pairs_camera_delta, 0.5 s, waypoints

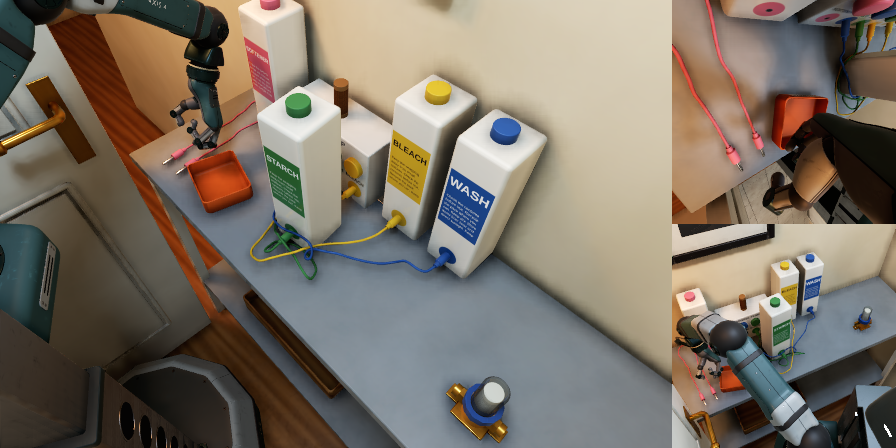R -333 -195 986, -76 51 41, 60 79 13, 23, tips 16 20 106, 17 73 108, 6 44 74. Base. Camera 760, -1 -60 -80

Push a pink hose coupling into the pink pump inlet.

position x=-41 y=-3 z=+29 rotation rx=-20.6 ry=+26.3 rz=+8.9 grip=+1 thumb thumb_x=+0 thumb_y=+0 thumb_z=+0 index index_x=+0 index_y=+0 index_z=+0 middle middle_x=+0 middle_y=+0 middle_z=-1 | base forward=+0 left=+0 turn_left=+0.0
